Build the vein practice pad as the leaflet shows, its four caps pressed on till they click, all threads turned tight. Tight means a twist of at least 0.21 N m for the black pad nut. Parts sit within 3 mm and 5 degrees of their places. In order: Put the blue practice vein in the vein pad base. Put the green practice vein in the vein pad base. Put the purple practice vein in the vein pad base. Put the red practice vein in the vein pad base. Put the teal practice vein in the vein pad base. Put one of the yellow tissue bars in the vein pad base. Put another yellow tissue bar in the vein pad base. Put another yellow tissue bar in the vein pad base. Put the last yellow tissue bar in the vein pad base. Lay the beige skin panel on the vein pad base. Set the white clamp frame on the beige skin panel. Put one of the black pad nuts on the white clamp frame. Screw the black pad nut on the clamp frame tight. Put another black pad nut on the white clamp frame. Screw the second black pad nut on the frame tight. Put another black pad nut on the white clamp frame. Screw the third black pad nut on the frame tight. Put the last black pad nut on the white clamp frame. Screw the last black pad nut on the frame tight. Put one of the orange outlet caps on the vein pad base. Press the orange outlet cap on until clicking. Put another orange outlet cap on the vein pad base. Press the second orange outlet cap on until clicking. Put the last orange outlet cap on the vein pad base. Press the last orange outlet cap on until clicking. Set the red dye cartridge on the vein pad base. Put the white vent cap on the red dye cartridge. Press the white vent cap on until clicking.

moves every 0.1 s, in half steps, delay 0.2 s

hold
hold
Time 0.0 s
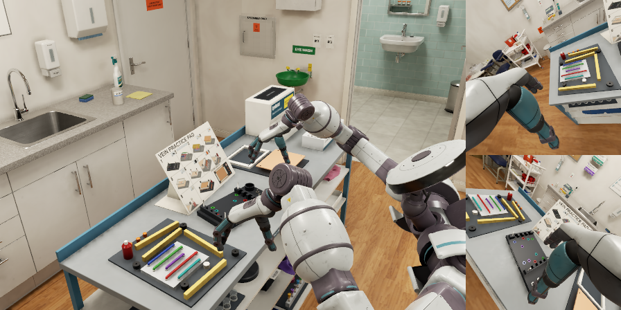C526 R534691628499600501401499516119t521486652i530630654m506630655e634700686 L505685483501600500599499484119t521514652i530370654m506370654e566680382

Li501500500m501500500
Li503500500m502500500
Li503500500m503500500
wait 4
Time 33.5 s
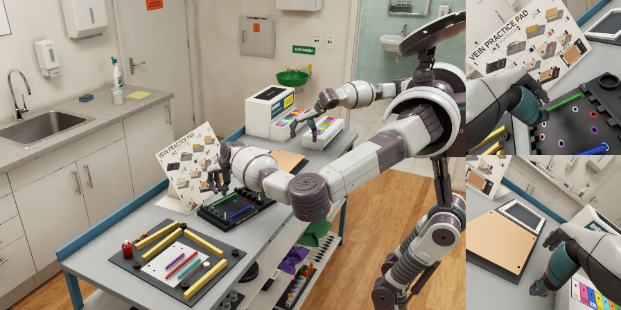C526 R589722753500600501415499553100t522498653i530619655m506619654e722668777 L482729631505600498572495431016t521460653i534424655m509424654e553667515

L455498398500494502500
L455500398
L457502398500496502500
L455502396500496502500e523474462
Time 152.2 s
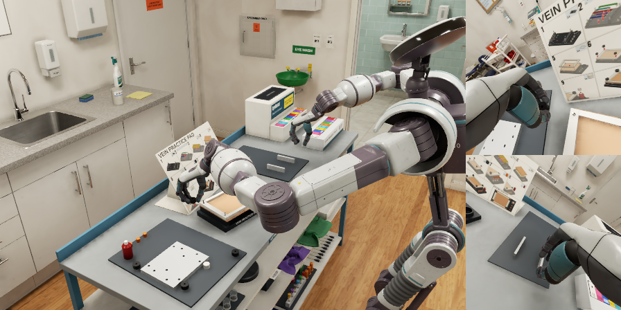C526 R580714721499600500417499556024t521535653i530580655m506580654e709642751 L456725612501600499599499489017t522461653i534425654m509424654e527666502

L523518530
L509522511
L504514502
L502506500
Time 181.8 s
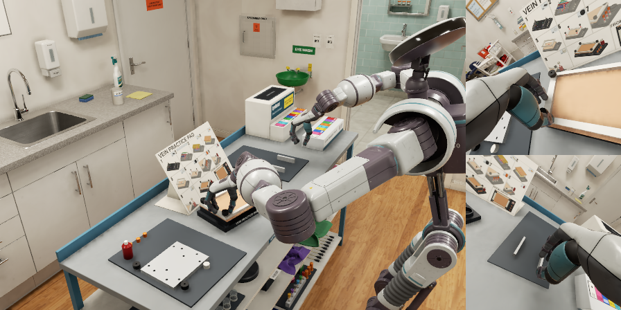C526 R580714721499600500417499556024t521535653i530580655m506580654e709643751 L485734600500600500597500477039t527473654i534414654m509414654e535661483

L461500491500496500500t496497499
L459500504500496500500t497495499
L468500523500496500500t500494500
L481500536500496500500t502494500
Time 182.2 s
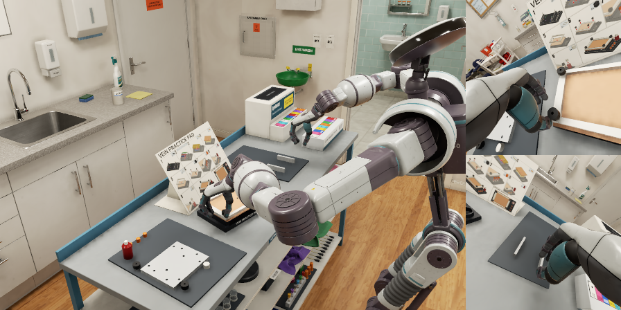C526 R580714721499600500417499556024t521535653i530580655m506580654e709643751 L479734596500600499598500480042t518476653i534414654m509414654e536660480

L502502542500494500500t505494500
L524502542t507496500
L540504526500496500500t508501501e493506515
L545504508500496500500t506507502e500500502
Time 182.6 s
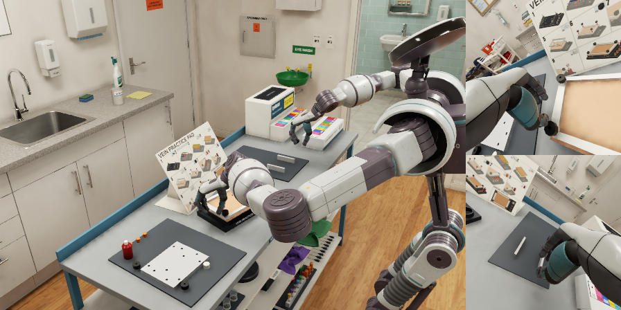C526 R579714721499600500417499556024t521535653i530580655m506580654e709643751 L475733601500600499598499482033t515467652i534414654m509414654e533662486

L532504497t503509502
L516502495t499510502
Lt498507501
Lt496506500
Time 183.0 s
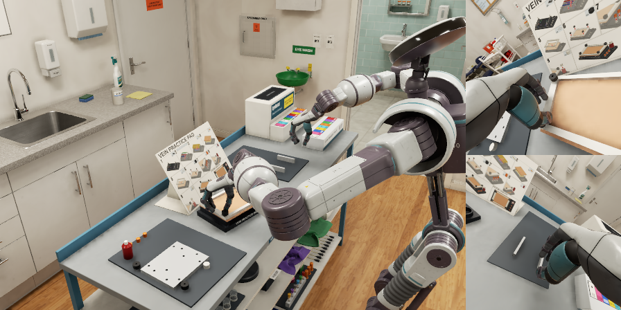C526 R580714721499600500417499556024t521535653i530580655m506580654e709643751 L482734605500600499599500485032t526466653i534414654m509414654e533663488

Lt496503500
L507500493500498500500t496502500
L516500479t496500500
L515500467500496500500t496499499
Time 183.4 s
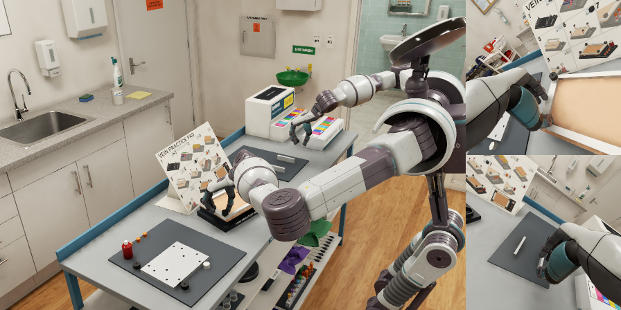C526 R579714721499600500417499556024t521535653i530580655m506580654e709643751 L483734604500600499599499485039t524473654i534414654m509414654e533663488

L505500460500496500500t495498499
L489500463500496500500t495497499
L473500469500496500500
L463502485500496500500t499496500
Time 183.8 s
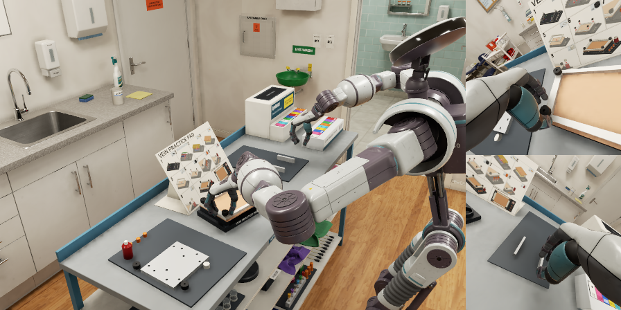C526 R580714721499600500417499556024t521535653i530580655m506580654e709643751 L485734598500600499599500488040t520474653i534414654m509414654e535662484

L458502500500496500500t501495500
L464502519500496500500
L475498534500496500500t504496500e479506538
L494498544500496500500t504498500e478506540
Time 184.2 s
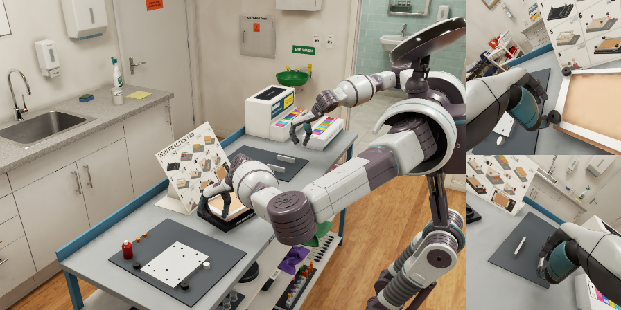C526 R579714721499600500417499556024t521535653i530580655m506580654e709643751 L478734595501600499600499491037t517471653i534414654m509414654e536662482

L516498544500496502500t506500500
L535502531500494502500t506503501
L545504512t505507501
L545504492500496500500t502509502
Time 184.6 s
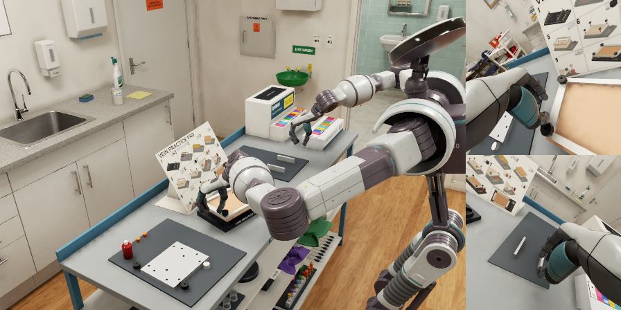C526 R579714721499600500417499556024t521535653i530580655m506580654e709643751 L477734603500600499600500493028t521463652i534414654m509414654e532663489

L536502473500496500500t499509501
L521502462500496500500t497507501
L502500458500496500500t496504500
L485500463498496500500t495502500
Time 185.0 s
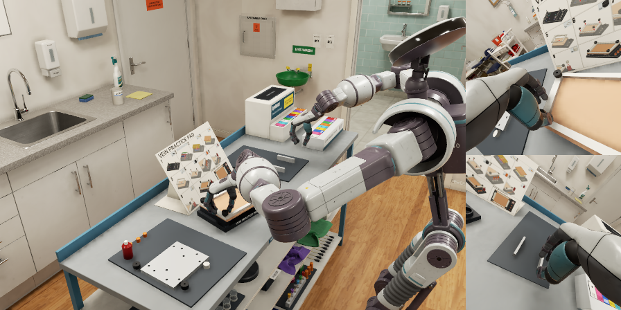C526 R580714721499600500417499556024t521535653i530580655m506580654e709643751 L484734602500600499600500496036t526470653i534414654m509414654e533664488

L470500471498496498500t496499500
L461502489500496498500t497497500e498492502
L455500504500496500500t499495499e491496515
L464500523500496502500t500494499e485504529
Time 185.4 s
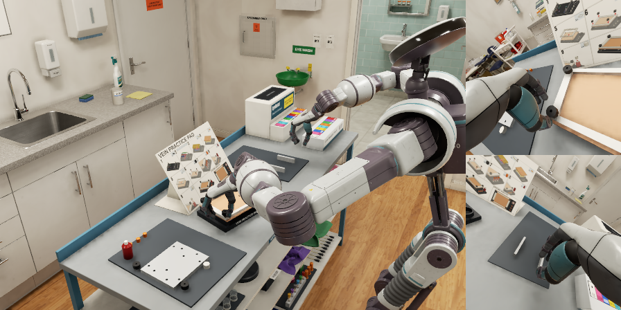C526 R580714721499600500417499556024t521535653i530580655m506580654e709643751 L481734594501600499600499499042t520476654i534414654m509414654e535663483

L479500538500494500500t503493499e480512540
L500500546t505495500
L522502544500496500500t507499501
L540504530500496502500t507503501
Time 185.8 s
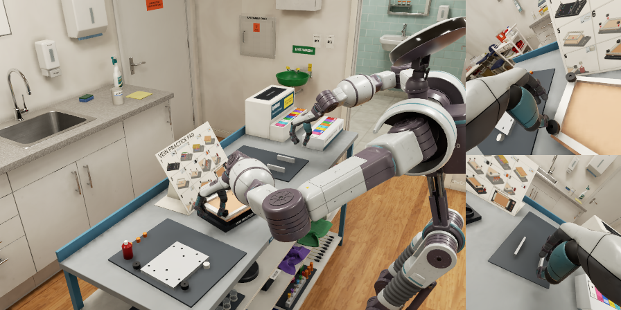C526 R579714721499600500417499556024t521535653i530580655m506580654e709643751 L475734598501600499600499502033t516467652i534414654m509414654e533663487

L549504510500494502500t505507502
L545504488t502508501
L535502471500496500500t498509501
L525500470
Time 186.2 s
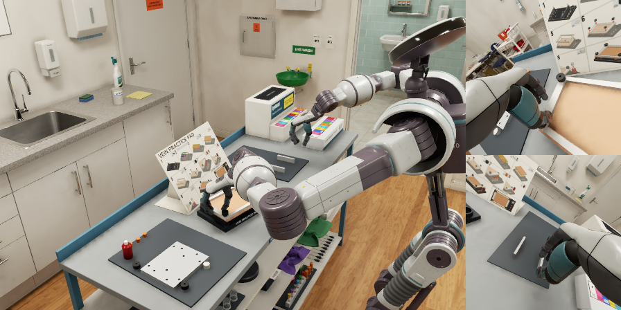C526 R579714721499600500417500556024t521535653i530580655m506580654e709643751 L480734604500600499600500505030t526464652i534414654m509414654e531665492

L526500482t495504500
L520500496t495500500
L512500503t497498500
Lt499497500
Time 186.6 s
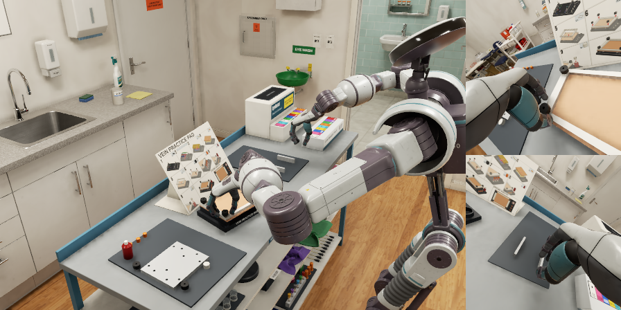C526 R579714721499600500417499556024t521535653i530580655m506580654e709643751 L487734598500600500600500507039t523473653i534414654m509414654e534665487

hold
hold
L500500500500498500500t500498500i500501500m500501500
Lt500495500i500505500m500504500
Lt500491500i500508500m500508500
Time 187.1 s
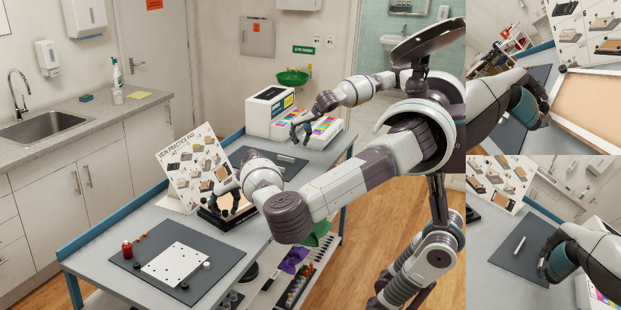C526 R579714721499600500417499556024t521535653i530580655m506580654e709643751 L488734599500600499600500507036t521471653i534414654m509414654e534665487

Lt500490500i500510500m500510500
Lt500496500i500505500m500504500
Lt500499500i500500499m500499500
Lt501492497i499504498m500503498
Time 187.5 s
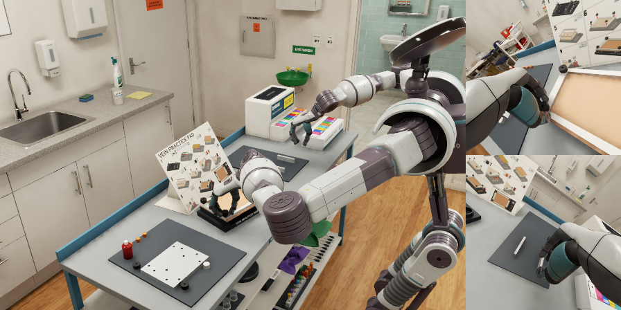C526 R579714721499600500417499556024t521535653i530580655m506580654e709643751 L488734599500600499600500508021t521463653i534421655m509421654e533666488

Lt501483495i499508498m500508497
L500500500500504500500t502480493i499510497m500510496
L500500498500520500500t501483495i499509498m500509497e506484482
L500500498500540498500t501482495
L498500496500556498500t502480494i498510497m499510497
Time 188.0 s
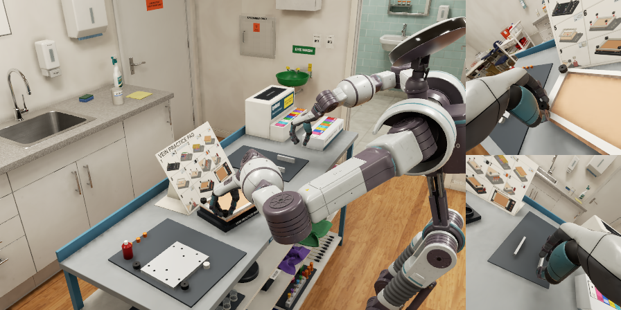C526 R579714721499600500417499556024t521535653i530580655m506580654e709643751 L488734599500600499600500507017t522460653i534423654m509422654e534665487

L498500496500566500500t502479493i498511497m499511496
L496500496500574500500
L497500494500578500500t500481494i498510497m500509497e522466456
L497500494500576500500t499482494m500508497
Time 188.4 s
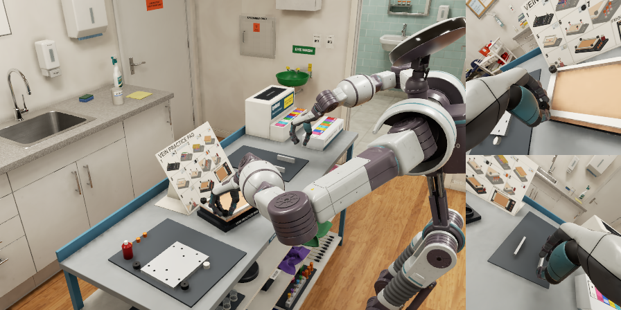C526 R580714721499600500417499556024t521535653i530580655m506580654e709643751 L488734599501600498596499473017t523460653i534423654m508423654e537661480

L497500494502574500500t498483494i498510497m500507497
L495500493502570500500t497484495e505474484
L495502493500566500500i499510497m500506497
L495502493500562498500
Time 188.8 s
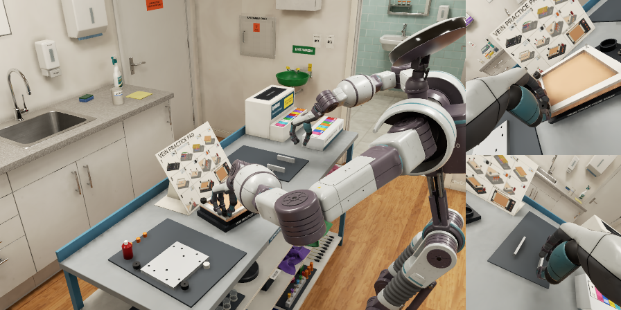C526 R580714721499600500417499556024t521535653i530580655m506580654e709643751 L488734598500600498569499428017t524460653i534422655m508423654e540655473

L495502493500562498500
L495502493500562500500t494485495
L496502496498566500500
L496502496498570500500t491485495i498513496e479508534
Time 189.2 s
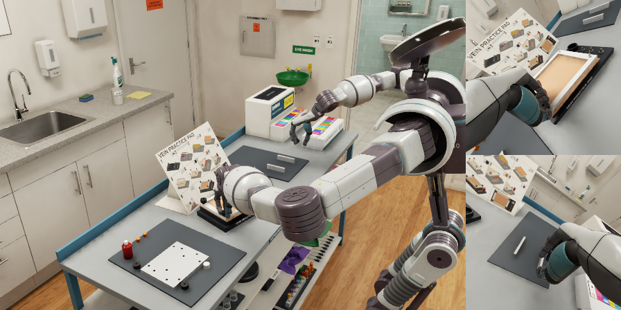C526 R580714721499600500417499556024t521535653i530580655m506580654e709643751 L487734598499600499532499405017t527459653i534421655m508423654e539653473

L500502498498558498500t495486495i497516495
L500502496500532498500
L500502496
hold
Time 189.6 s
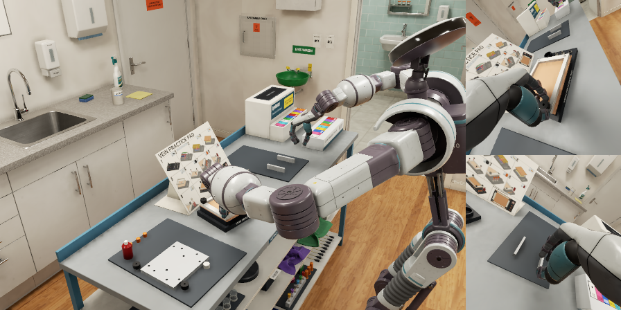C526 R579714721499600500417499556024t521535653i530580655m506580654e709643751 L487734598498600500489499401015t523458652i535418655m508425653e536654478

L500502496498502500500t496485495i498517495
L500502496498506500500
L500502496498530500500
L500502498498550500500
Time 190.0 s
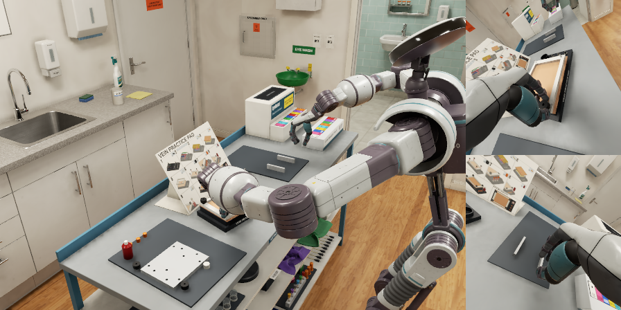C526 R580714721499600500417499556024t521535653i530580655m506580654e709643751 L487734598499600500485500401015t523457652i534418655m508426653e536655479

L502502498498542500500
L502502498498520500500t494487495i497518495m501503499
hold
hold
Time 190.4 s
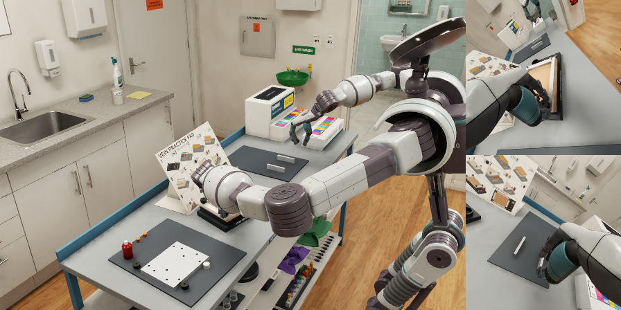C526 R579714721499600500417499556024t521535653i530580655m506580654e709643751 L486734598498600500463500407014t525457652i535419655m508426652e533657484

hold
Lt496493498i498508498m500501500
Lt500499500i500499500m500499500
Lt500501500
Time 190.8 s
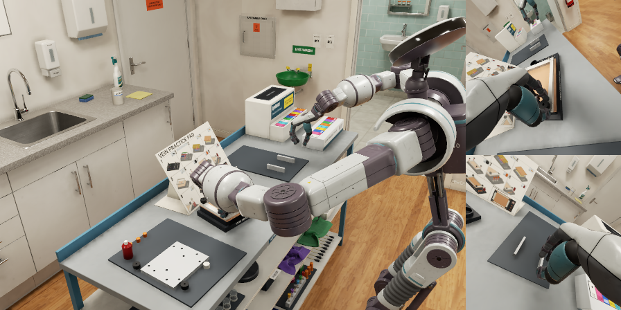C526 R579714721499600500417499556024t521535653i530580655m506580654e709643751 L486734598498600500462499408014t525458652i535419655m508426653e533657484

Lm500499500
Lt499501500i500501500m500499500
Lt500501500i500500499m500498500
Lt499506500i500496499m501494500
Lt498508500i499496499m501490501
Lt498508500i498497499m502489501
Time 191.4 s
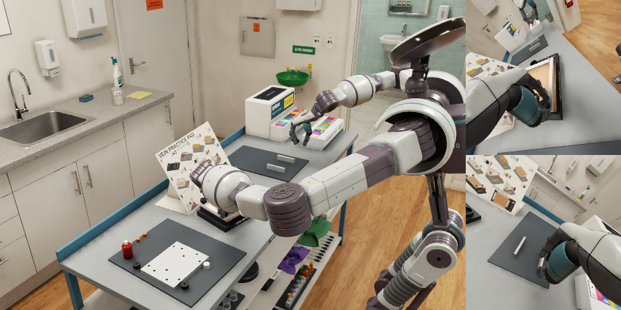C526 R579714721499600500417499556024t521535653i530580655m506580654e709643751 L486734598498600500461499408019t525459652i535416656m507424653e533657484

Lt498505501m502491502
L500490500t498504501m501496501
L500474500500498500500i500501500m500501500
L498460498500490500500
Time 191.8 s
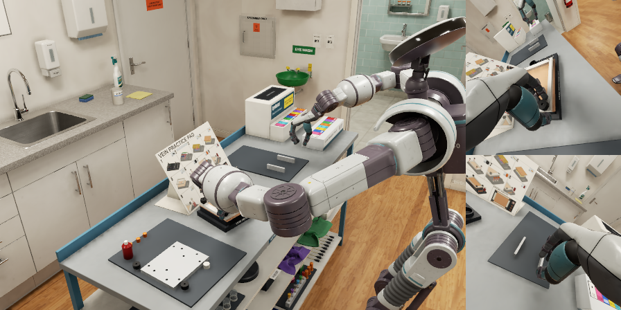C526 R580714721499600500417499556024t521535653i530580655m506580654e709643751 L487734598498600500461499408035t523468653i534413654m509412654e533657484

L494458495500476500500e510474477
L487462491500464500500e513472471
L477464484502460500500
L470474475502460498500
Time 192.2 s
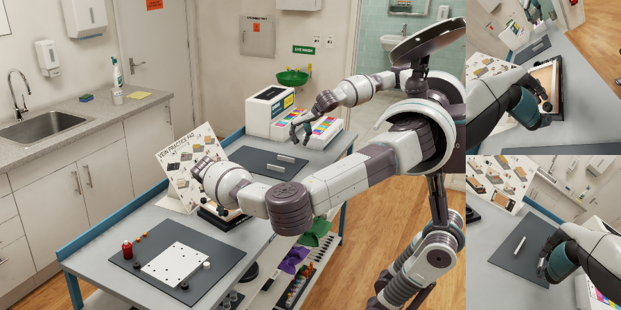C526 R579714721499600500417499556024t521535653i530580655m506580654e709643751 L486728597498600499468499405037t522470653i534413654m509413654e534654482

L458474470502460500500
L451482464500460500500
L449490461500460500500
L447494459500460500500
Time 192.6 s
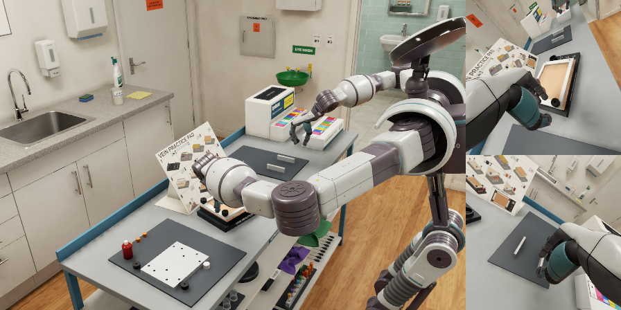C526 R579714721499600500417499556024t521535653i530580655m506580654e709643751 L480722593499600499496499400036t521470653i534414654m509413654e537650475

L445496461500462502500
L445498459500462502500
L445500461502460502500e509486485
L447500459502460500500
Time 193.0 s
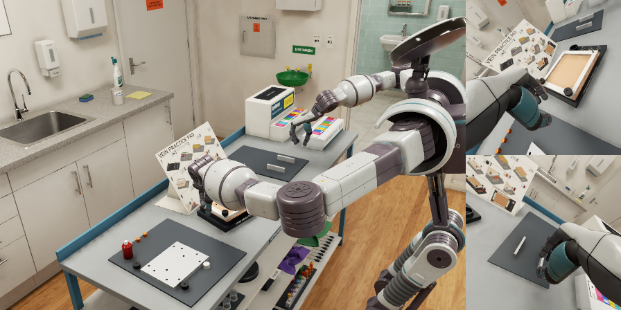C526 R580714721499600500417499556024t521535653i530580655m506580654e709643751 L470720585500600499523499403036t521470653i534414654m509413654e540648471

L445498459500460500500
L445498459500460502500
L445500461500460502500
L445500461500462502500
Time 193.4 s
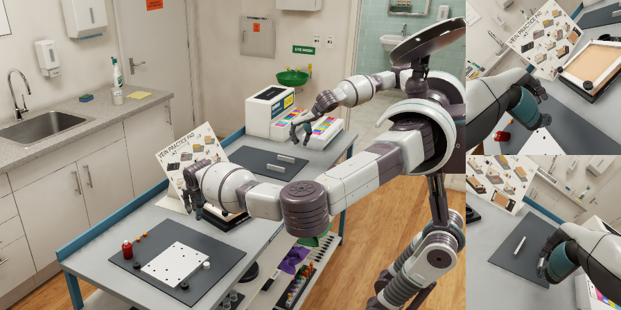C526 R579714721499600500417499556024t521535653i530580655m506580654e709643751 L459720577500600499549499413036t521470653i534414654m509413654e542646469

L445500461500462502500
L445500461500460502500
L445500461500460500500
L447500461500460500500
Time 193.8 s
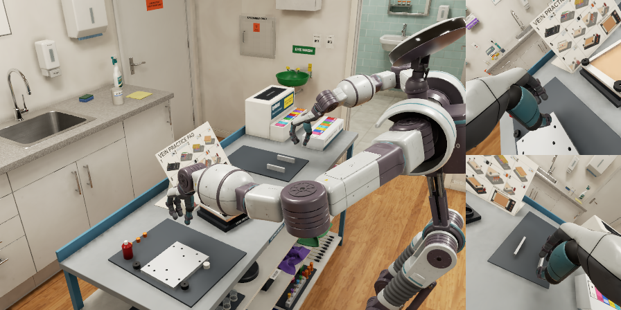C526 R579714721499600500417499556024t521535653i530580655m506580654e709643751 L447720569500600499571500430036t521470653i534414654m509413654e542646469

L447500461498460502500e491496511
L447502461498460502500e489496515
L445500461500462502500e486498517
L445502461500462500500
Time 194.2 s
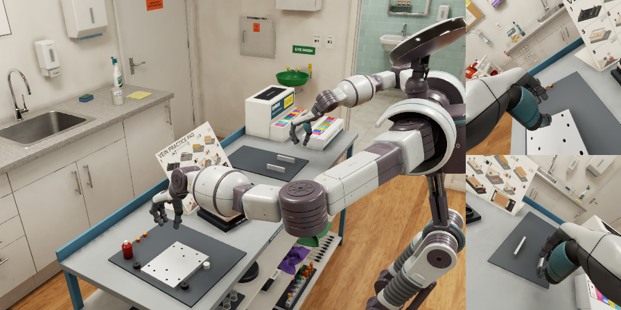C526 R579714721499600500417499556024t521535653i530580655m506580654e709643751 L438720562501600500586499450036t521470653i534414654m509413654e541646470

L445504459498460500500
L445504461498460502500
L447510463498460502500
L449522463500460500500
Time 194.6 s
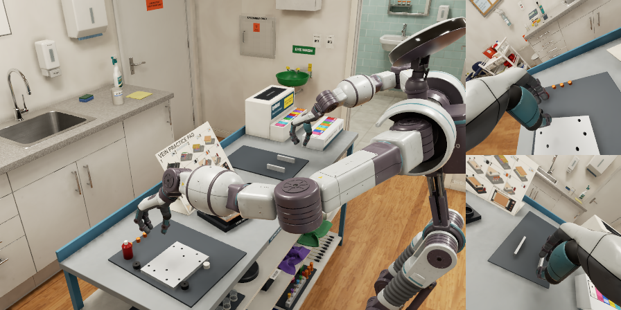C526 R580714721499600500417499556024t521535653i530580655m506580654e709643751 L425720553501600500598499478036t521470653i534414654m509413654e538646474

L451528466500460500500
L458540470498460502500
L466546477498460502500
L475550484498460500500e478516546
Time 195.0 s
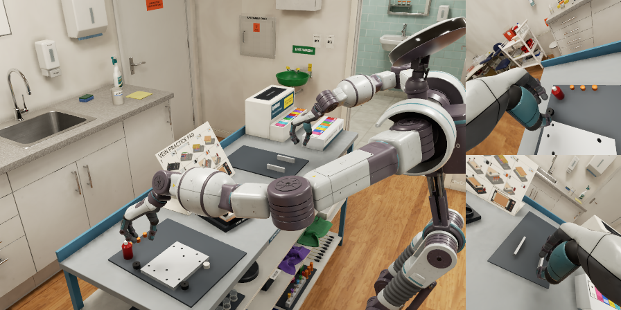C526 R580714721499600500417499556024t521535653i530580655m506580654e709643751 L415723545501600500600499506036t521470653i534414654m509413654e534649481

L485548491498462500500
L490546495498462500500
L496544498498460500500
L498542500500466500500
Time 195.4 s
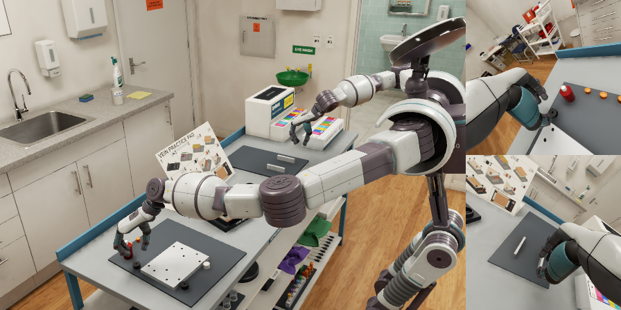C526 R579714721499600500417499556024t521535653i530580655m506580654e709643751 L409732541501600500594499534036t521470653i534414654m509413654e530652489

L500538502500476502500
L500530500498488502500
L502516502498496500500
L500504500
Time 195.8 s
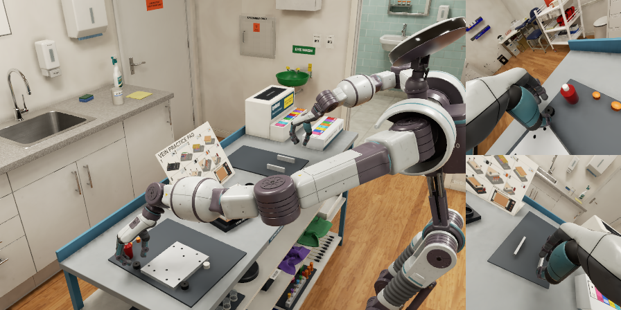C526 R579714721499600500417499556024t521535653i530580655m506580654e709643751 L408741540501600500584499555036t521470653i534414654m509413654e527657496

hold
hold
L500502500
hold
hold
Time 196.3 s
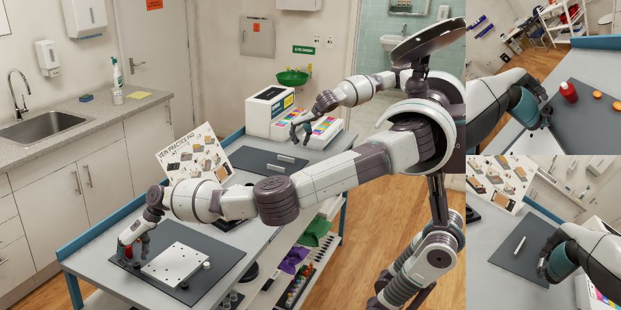C526 R580714721499600500417499556024t521535653i530580655m506580654e709643751 L408743541501600500583500556036t521470653i534414654m509413654e527658498

hold
L502506502
L504514502
L502520502
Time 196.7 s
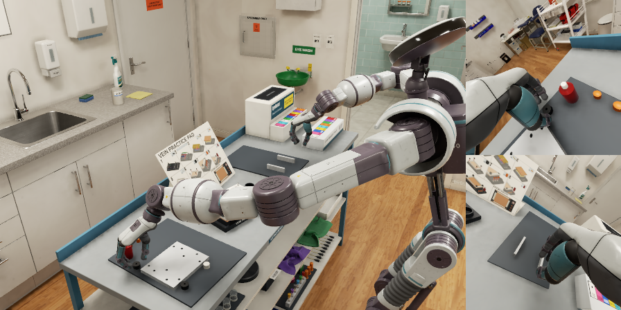C526 R579714721499600500417499556024t521535653i530580655m506580654e709643751 L408743541501600500583500556036t521470653i534414654m509413654e527658498

L500518500
L500516502
L500516502
hold
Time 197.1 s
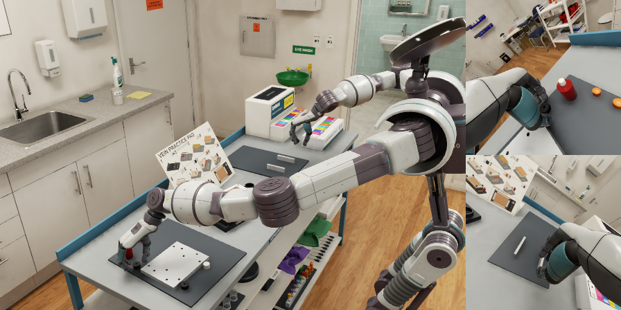C526 R579714721499600500417499556024t521535653i530580655m506580654e709643751 L409746541501600500583500556036t521470653i534414654m509413654e527660499

L500504500
hold
Lt500496500i500502501m500503501
Lt500492500i500505501m500507501
Lt500489500i500508500m500509500
